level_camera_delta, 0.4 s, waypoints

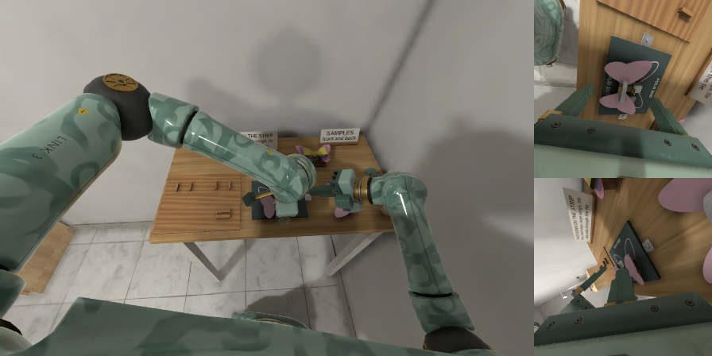R 133 484 316, -74 57 36, 50 82 -26, 0. L 39 500 292, -3 95 31, -7 -32 95, 101. Base. Head 7 53. Camera 559, 0 80 60, 100 0 0

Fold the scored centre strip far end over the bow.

R500500500500500500503 L500506502500500500494 E499500
